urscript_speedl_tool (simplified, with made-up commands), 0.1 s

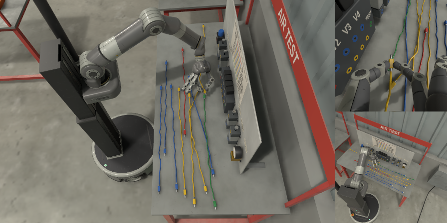R 121 1283 886, 11 75 -65, -97 -7 -25, 6, tips 0 -15 175, 30 121 160, 0 15 178, -30 126 155. Base. Camera 1368, -7 87 49, 100 8 0

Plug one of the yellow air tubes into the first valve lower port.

speedl(in_tool([-0.007, -0.005, -0.034, 0.53, 0.03, -0.54]), a=5)
rq_move(255)
set_thumb([0.000, 0.000, 0.000])
set_index([0.000, 0.000, 0.000])
set_middle([0.000, 0.000, 0.000])
set_ring([0.000, 0.000, 0.000])
set_base([0.000, 0.000, 0.00])
